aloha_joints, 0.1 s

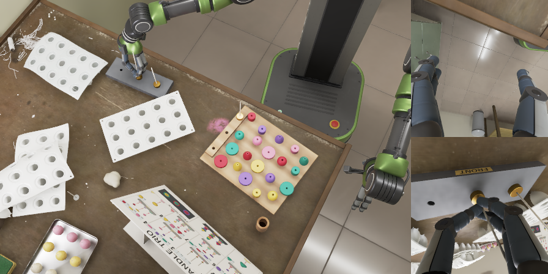R joints 61 17 70 0 -52 -135, 408 -674 52, 42 17 -89, 8 97 22, 0, tips 0 -2 142, 12 4 145, -12 0 143. L joints -5 46 30 4 -116 6, 627 163 94, 0 0 -100, -100 0 0, 126, tips 0 75 145, 12 -74 147, -12 -74 147. Torso joints 691. Camera 1074 -136 1357, -35 -16 -92, -28 96 -6
[-0.093, 0.799, 0.525, 0.067, -2.018, 0.103, 1.00, 0.000, 0.075, 0.145, 0.012, -0.074, 0.147, -0.012, -0.074, 0.147, 1.060, 0.289, 1.226, -0.002, -0.910, -2.354, 0.00, 0.000, -0.002, 0.142, 0.012, 0.004, 0.145, -0.012, 0.000, 0.143, 0.691]

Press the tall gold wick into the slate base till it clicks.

[-0.094, 0.808, 0.509, 0.067, -2.011, 0.104, 1.00, 0.000, 0.075, 0.145, 0.012, -0.074, 0.147, -0.012, -0.074, 0.147, 1.058, 0.296, 1.179, -0.005, -0.872, -2.351, 0.00, 0.000, 0.023, 0.124, 0.012, -0.021, 0.131, -0.012, -0.018, 0.132, 0.691]
